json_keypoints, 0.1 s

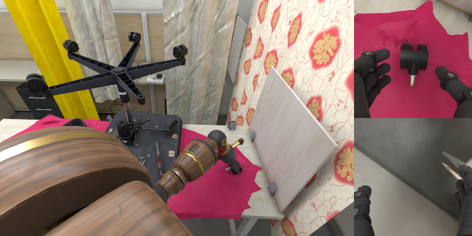R 435 -371 549, 0 0 -100, 0 100 0, 126, tips 0 -75 145, 23 74 147, 0 74 147, -23 74 147. L 668 278 73, 44 -21 -87, -42 -91 0, 69, tips 0 44 145, 23 -42 146, 0 -42 146, -23 -42 146. Camera 108 62 814, 51 56 -65, 74 -67 0
{"right": {"points": [434.4, -371.4, 669.0, 434.7, -444.1, 548.8, 434.6, -298.0, 549.3], "thumb": [0.0, -75.3, 145.1], "index": [23.0, 73.6, 146.7], "middle": [0.0, 73.6, 146.7], "ring": [-23.0, 73.6, 146.7]}, "left": {"points": [615.3, 303.6, 177.2, 649.6, 238.1, 72.8, 687.3, 318.4, 72.4], "thumb": [0.0, 44.0, 144.9], "index": [23.0, -42.4, 146.3], "middle": [0.0, -42.4, 146.3], "ring": [-23.0, -42.4, 146.3]}}

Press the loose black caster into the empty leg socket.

{"right": {"points": [434.1, -371.3, 669.2, 434.3, -443.9, 549.0, 434.3, -297.8, 549.5]}, "left": {"points": [627.3, 297.7, 152.2, 662.3, 232.0, 48.0, 700.6, 312.5, 48.3], "thumb": [0.0, 44.4, 144.9], "index": [23.0, -42.7, 146.3], "middle": [0.0, -42.7, 146.3], "ring": [-23.0, -42.7, 146.3]}}
